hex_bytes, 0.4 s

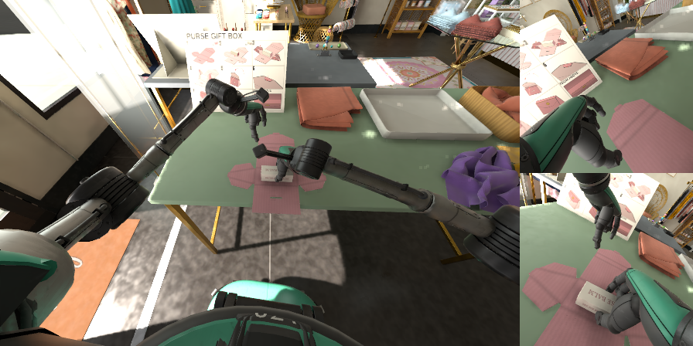R 49 438 333, -22 98 3, 8 -1 100, 18, tips 15 24 124, 15 69 125, 6 45 62, -10 43 56, -22 42 51. L -5 407 500, 24 97 -9, -34 0 -94, 45, tips 15 -4 124, 15 -86 120, 6 -43 74, -10 -40 66, -21 -39 60. Base. Camera 1268, -2 80 60, 100 2 0

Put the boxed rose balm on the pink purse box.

7ED80582E800800800F6D800800800800800800800800800800800800800800800800800800800800800C8081372F75A8198B579E800800800800800800800800800800800800
